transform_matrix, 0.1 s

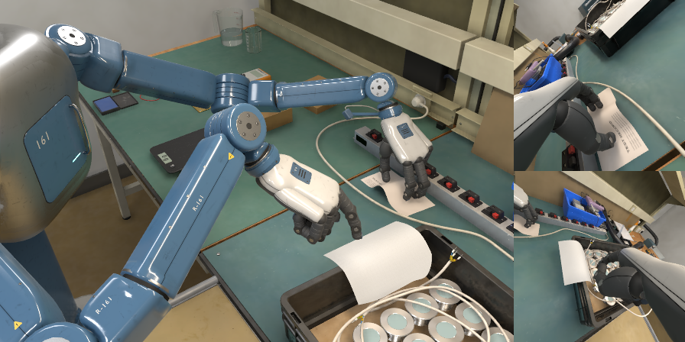R 738 -77 226, 0 0 -100, 100 0 0, 0, tips 46 111 134, 41 156 172, 7 57 91, -14 54 84, -31 53 78. L 926 369 21, 4 2 -100, -63 78 -1, 72, tips 29 -22 176, 31 -113 178, 6 -119 178, -14 -54 84, -30 -54 77. Camera 832 -774 921, -21 77 -60, 97 22 -6
right matrix: 0.000 1.000 -0.002 0.738 1.000 0.000 -0.001 -0.077 -0.001 -0.002 -1.000 0.226; gripper: 0.000; thumb: 0.046 0.111 0.134; index: 0.041 0.156 0.172; middle: 0.007 0.057 0.091; ring: -0.014 0.054 0.084; little: -0.031 0.053 0.078
left matrix: -0.779 -0.625 0.041 0.926 -0.625 0.780 0.021 0.369 -0.045 -0.009 -0.999 0.021; gripper: 0.072; thumb: 0.029 -0.022 0.176; index: 0.031 -0.113 0.178; middle: 0.006 -0.119 0.178; ring: -0.014 -0.054 0.084; little: -0.030 -0.054 0.077

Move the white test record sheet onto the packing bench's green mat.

right matrix: -0.001 1.000 -0.001 0.738 1.000 0.001 -0.001 -0.076 -0.001 -0.001 -1.000 0.226; thumb: 0.047 0.111 0.135; little: -0.031 0.053 0.077
left matrix: -0.780 -0.625 0.038 0.925 -0.624 0.781 0.025 0.371 -0.045 -0.004 -0.999 0.016; gripper: 0.093; thumb: 0.032 0.000 0.177; index: 0.031 -0.109 0.178
